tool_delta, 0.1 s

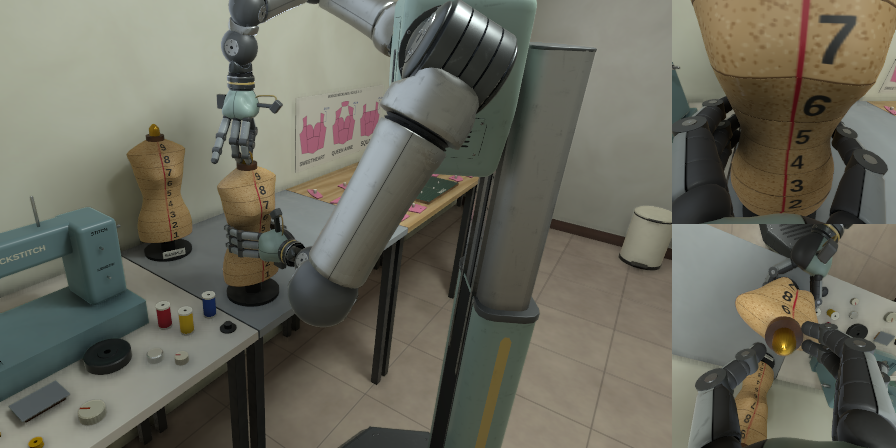R -202 292 1029, 0 100 0, -21 0 -98, 41, tips 0 -30 144, 23 28 147, 0 28 147, -23 103 129. L -189 488 1018, -69 4 72, 72 0 69, 100, tips 0 62 145, 23 -60 147, 0 -55 148, -23 -60 147. Base. Camera 674, 2 41 91, 100 -5 0

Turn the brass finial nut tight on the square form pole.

R500499491500500500506t500496501i500504500m500504500r500500500 L500500500500500500485t500482502i500511501m500507501r500510501 B500500500
